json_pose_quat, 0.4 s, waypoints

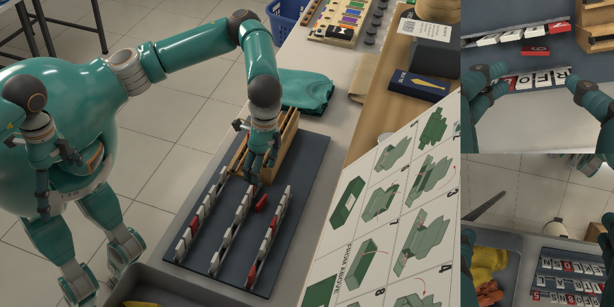R 304 -109 250, -1 0 -100, -59 81 1, 126, tips 0 -75 146, 12 74 147, -12 74 147. L 510 295 139, 6 -1 -100, -16 99 -2, 58, tips 0 38 146, 12 -37 147, -12 -37 147. Camera 992 -318 963, -50 51 -70, 72 70 0
{"right": {"position": [0.304, -0.109, 0.250], "rotation": [0.003, 0.308, -0.951, -0.003], "gripper": 0.126, "thumb": [0.000, -0.075, 0.146], "index": [0.012, 0.074, 0.147], "middle": [-0.012, 0.074, 0.147]}, "left": {"position": [0.510, 0.295, 0.139], "rotation": [0.028, -0.078, 0.997, -0.008], "gripper": 0.058, "thumb": [0.000, 0.038, 0.146], "index": [0.012, -0.037, 0.147], "middle": [-0.012, -0.037, 0.147]}}

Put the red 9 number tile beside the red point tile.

{"left": {"position": [0.517, 0.293, 0.119], "rotation": [0.033, -0.196, 0.980, -0.006]}}
